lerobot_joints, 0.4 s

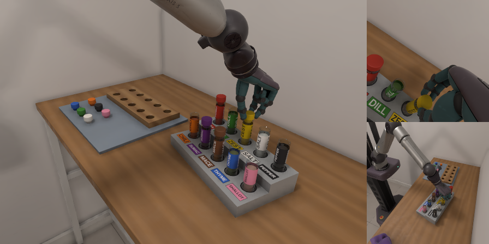R joints 1 42 -15 82 32 22 -29, 690 -95 142, 0 0 -100, 99 -10 0, 18, tips 15 27 124, 23 61 125, 3 60 125, -10 43 56, -22 42 51. Torso joints 684. Base. Camera 184 -438 435, 57 67 -48, 77 -64 2
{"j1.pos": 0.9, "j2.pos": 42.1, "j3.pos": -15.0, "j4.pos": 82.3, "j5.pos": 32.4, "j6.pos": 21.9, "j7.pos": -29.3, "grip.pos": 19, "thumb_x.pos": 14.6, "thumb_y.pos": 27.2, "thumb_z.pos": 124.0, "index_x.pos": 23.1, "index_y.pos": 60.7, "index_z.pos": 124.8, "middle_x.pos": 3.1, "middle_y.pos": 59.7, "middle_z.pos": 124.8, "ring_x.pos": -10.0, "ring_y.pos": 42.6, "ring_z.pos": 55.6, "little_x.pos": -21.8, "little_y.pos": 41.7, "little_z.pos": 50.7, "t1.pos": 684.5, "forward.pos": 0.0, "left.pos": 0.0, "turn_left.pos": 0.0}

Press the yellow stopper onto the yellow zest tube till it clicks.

{"j1.pos": 1.6, "j2.pos": 43.4, "j3.pos": -13.9, "j4.pos": 82.4, "j5.pos": 32.9, "j6.pos": 20.5, "j7.pos": -30.1, "grip.pos": 2, "thumb_x.pos": 17.9, "thumb_y.pos": 62.6, "thumb_z.pos": 109.1, "index_x.pos": 20.5, "index_y.pos": 42.6, "index_z.pos": 117.8, "middle_x.pos": 4.8, "middle_y.pos": 41.8, "middle_z.pos": 115.2, "ring_x.pos": -10.1, "ring_y.pos": 42.1, "ring_z.pos": 56.2, "little_x.pos": -21.4, "little_y.pos": 41.7, "little_z.pos": 50.7, "t1.pos": 684.1, "forward.pos": 0.0, "left.pos": 0.0, "turn_left.pos": 0.0}
